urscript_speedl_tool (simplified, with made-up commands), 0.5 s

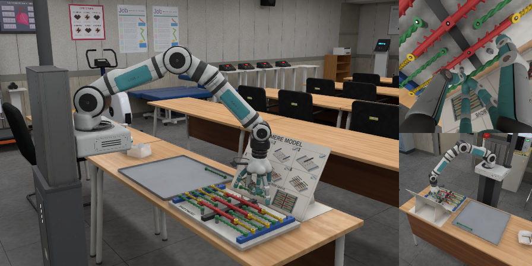R 219 598 1435, -4 100 5, 81 0 59, 6, tips 0 -11 145, 90 -29 145, 6 9 145, -6 9 145, -88 -29 145. Base. Camera 1404, 0 24 97, 100 1 0

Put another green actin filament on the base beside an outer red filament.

speedl(in_tool([-0.173, 0.000, 0.017, 0.00, 0.00, 0.00]), a=5)
rq_move(229)
set_thumb([0.000, 0.000, 0.000])
set_index([0.000, 0.000, 0.000])
set_middle([0.000, 0.000, 0.000])
set_ring([0.000, 0.000, 0.000])
set_little([0.000, 0.000, 0.000])
set_base([0.000, 0.000, 0.000])
